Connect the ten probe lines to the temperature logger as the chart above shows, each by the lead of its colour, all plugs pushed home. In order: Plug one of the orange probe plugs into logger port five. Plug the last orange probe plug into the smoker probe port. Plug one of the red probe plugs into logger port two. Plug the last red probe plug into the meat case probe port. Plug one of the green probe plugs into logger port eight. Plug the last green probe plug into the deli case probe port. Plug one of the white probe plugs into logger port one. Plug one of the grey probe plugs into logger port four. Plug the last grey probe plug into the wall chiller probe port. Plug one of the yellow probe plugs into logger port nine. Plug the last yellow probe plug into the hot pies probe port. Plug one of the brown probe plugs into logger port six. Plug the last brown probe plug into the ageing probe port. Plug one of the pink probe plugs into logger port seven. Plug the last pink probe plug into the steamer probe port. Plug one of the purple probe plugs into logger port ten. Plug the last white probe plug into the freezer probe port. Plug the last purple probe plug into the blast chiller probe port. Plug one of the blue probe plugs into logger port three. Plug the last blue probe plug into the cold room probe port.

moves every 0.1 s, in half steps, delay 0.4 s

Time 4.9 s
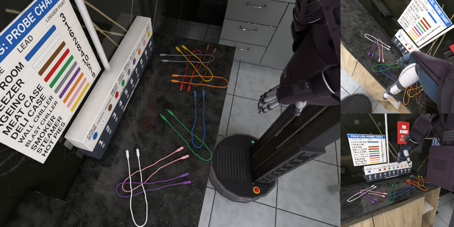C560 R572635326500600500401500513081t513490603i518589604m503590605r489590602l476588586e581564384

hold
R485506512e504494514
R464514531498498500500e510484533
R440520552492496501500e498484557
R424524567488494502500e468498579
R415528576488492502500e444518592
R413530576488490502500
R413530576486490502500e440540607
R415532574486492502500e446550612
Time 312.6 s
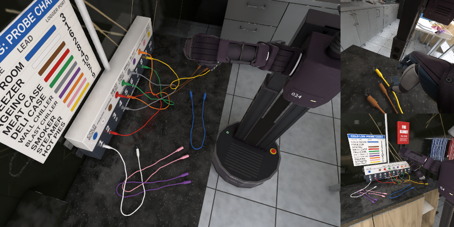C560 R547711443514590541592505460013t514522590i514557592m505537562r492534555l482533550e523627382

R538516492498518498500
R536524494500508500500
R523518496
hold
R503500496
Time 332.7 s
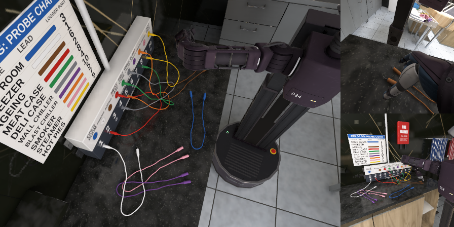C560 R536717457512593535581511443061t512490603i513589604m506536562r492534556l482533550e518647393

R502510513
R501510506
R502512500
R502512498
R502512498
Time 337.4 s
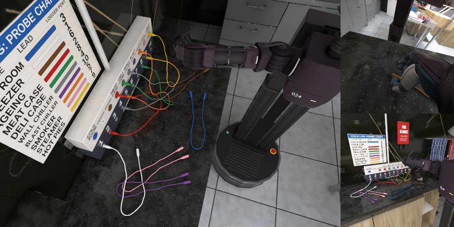C560 R534725458519592535581506442013t514521590i515555591m505536562r492534555l482533550e518651399

R497502493501500496500
R497502493501500496500
hold
R499500494499500496500
R499500496
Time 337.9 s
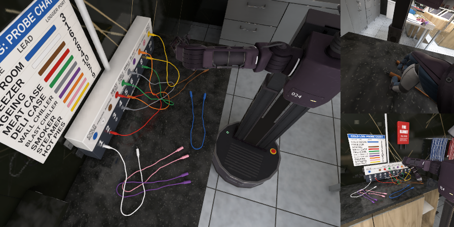C560 R533725457522591535581503442013t514522591i514557592m505536562r492534556l482533551e518652399

hold
hold
hold
R503514496500502502500
R505528495e501506516
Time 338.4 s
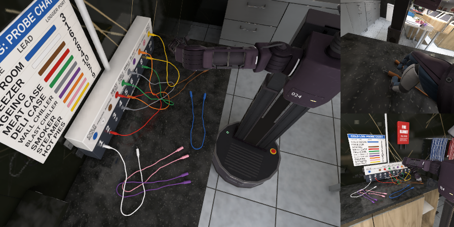C560 R533726456525591534581500442013t514522590i514557592m505536562r492534556l482533551e518653399

R505532495500502500500
R503522496
R500512498
hold
hold
Rt500500501
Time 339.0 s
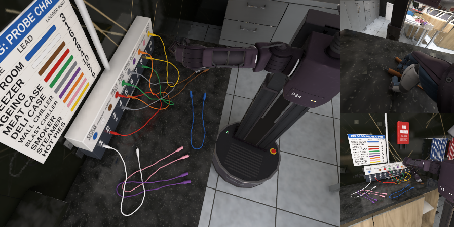C560 R533730455525591534581500441013t514522590i514557592m505536562r492534556l482533551e518654401

hold
hold
Rt500503501i500497501
Rt500505500i500496500
Ri501495500
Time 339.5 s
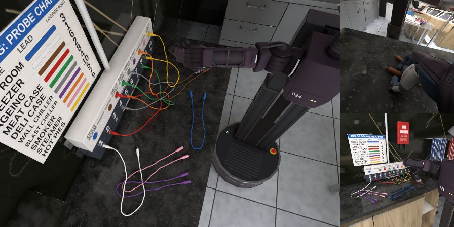C560 R533732456525591534581500441012t514522590i514557591m505536563r492534556l482533551e518655401

Ri501495500
Ri500496500
Ri500496501
Rt499500500i500498500r500500499l500500499
Rt501510496i502490495m500500498r500500498l500500498
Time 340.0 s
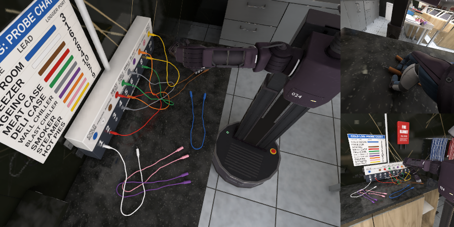C560 R533732456525591534581500441007t515525590i515553591m505536562r492534556l482533551e518655401

Rt502518490i504484489m500500497r500500497
Rt502520488i504482487l501500498
Rt502517490i504484489m500500497r500500498l501501498
Rt502518491r500500498
Rt501516492i503485491m500500497r500500498l500500498
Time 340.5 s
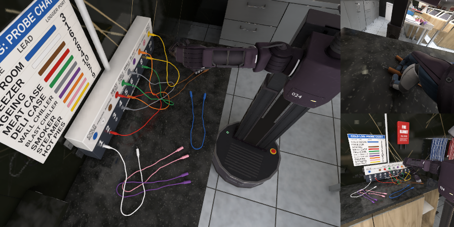C560 R533732455525591534581500441002t515527590i516548591m505536562r492533555l482533550e518655401

Rt501515493i503486492r500500498l500500498
Rt501513494i502487493m500500497r500500498
Rt501511495i502488494r500500498l500500498
R502492498t501511494m500500498r500500498
R502472498t501512494i501488493m500501498r500501498l500501498
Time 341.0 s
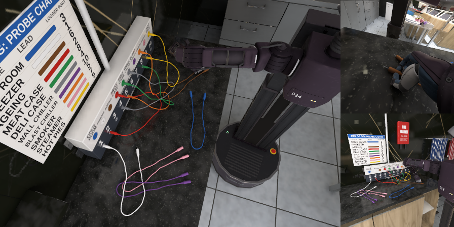C560 R533732456525591534581500441000t515529589i516547590m505537558r492534552l482534547e518655401

R501450494502498502500t501511494i501489493
R497434485502492511500t501507497i500493496
R492436478501486518500t501504498i500495497m500501499r500501499l500501499e501450447
R488452476500480524500t501505497e505448450
R488470476501476527500
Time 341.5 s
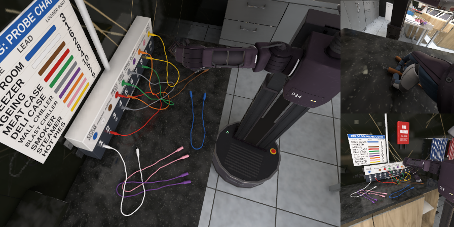C560 R533730456525591534580500441001t515529590i517547591m505537554r492534549l482534544e518654400

R486480475501474529500t501506498r499501500
R484484473499474528500
R485486471497474528500i501495498
R485488471495472528500
R485492469495472528500
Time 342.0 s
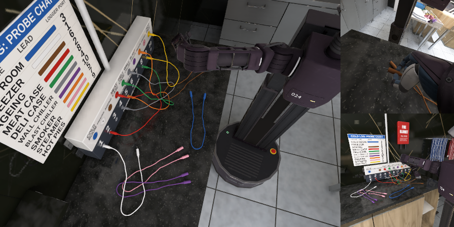C560 R530717451505593536587514452002t515528590i515547591m505538552r492535547l482535543e519643387

R483494469495472528500
R481496468495472526500
R481496468494470525500e517448505
R481496468494470525500
R481496468492468523500
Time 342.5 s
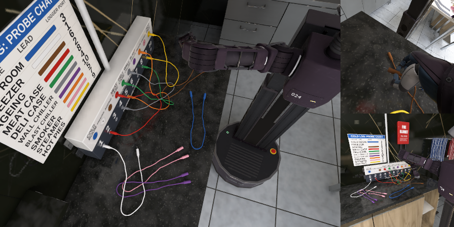C560 R524714444474591531589535472002t515528590i516548592m505538552r491536547l482535543e523632378

R482498466492468521500
R482498466492468521500
R480496464492468521500
R478496464493466519500
R476498461493466519500e512474526
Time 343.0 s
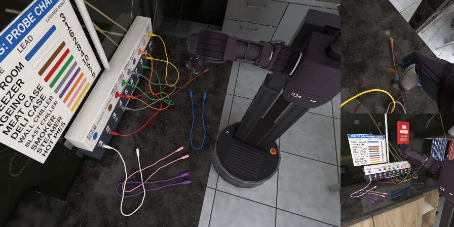C560 R518713435448584516584553493002t515528590i516548592m505538552r491536547l482535543e528619379

R475498459493466517500e508480524
R473498457495464515500e505486515
R470498454495462515500
R467498445496462513500
R460498438498462510500
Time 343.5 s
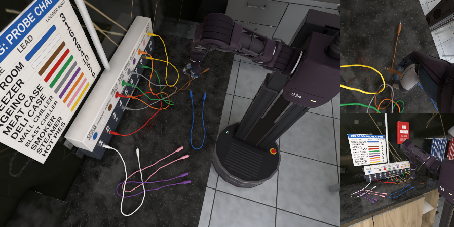C560 R512712426433574493573567511002t515528590i516548592m505538552r491536547l482535543e531611384

R453500431501462508500
R445502429505462507500
R435502434509462508500
R425504442513464506500
R418508457517466507500t501506497i501494497
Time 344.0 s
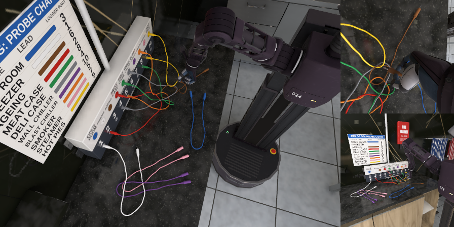C560 R503712413431565468558576530002t515528590i516548592m505538552r491536547l482535543e533608384

R417510475521468508500t501508496i501493496
R420510494525470510500t502509495i502492495
R421510510522474512500t502510494i502490494e479548494
R417512524516482511500t502512494i502489494e472556509
R415514534509490508500t502513493i501488492e468564519
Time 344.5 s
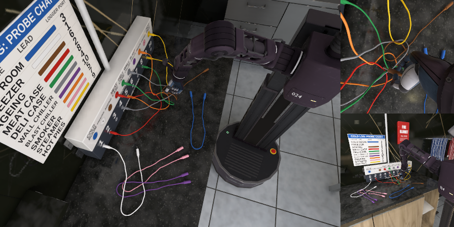C560 R486713397441566453541574553002t515528590i516548592m505538552r491536547l482535543e532613374

R428512542e468562529
R449508548t501514493i503487492e475548536
R477504551e483526540
R495500542
R504498525t501513494i503488493
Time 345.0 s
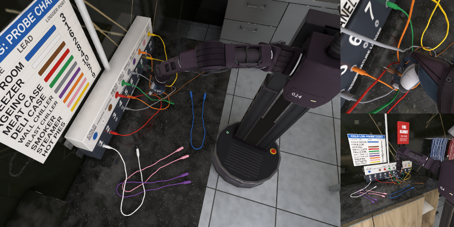C560 R465717399445569453523567571002t516529590i515547591m505538552r491536547l482535543e526627372

Rt501509496i502491496r500501499
Rt500506497i501494497
Ri501493497
Rt500507497
hold
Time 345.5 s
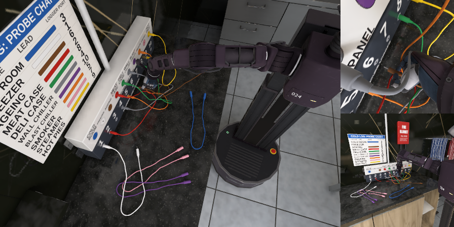C560 R458718409445569453522567571001t515529590i516547591m505538552r491536547l482535543e522633379

hold
hold
hold
hold
hold
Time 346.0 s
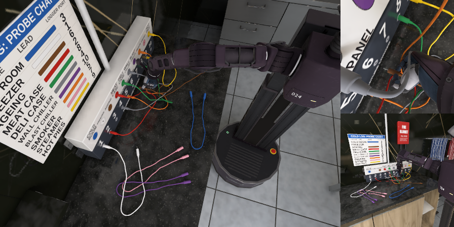C560 R458718409445569453522567571002t514528590i516547592m505538552r491536547l482535542e522633379

R497498504500504502500
R491498506502508502500
R488500508502510502500
R489500506502510502500
hold
R500498500500504502500
hold
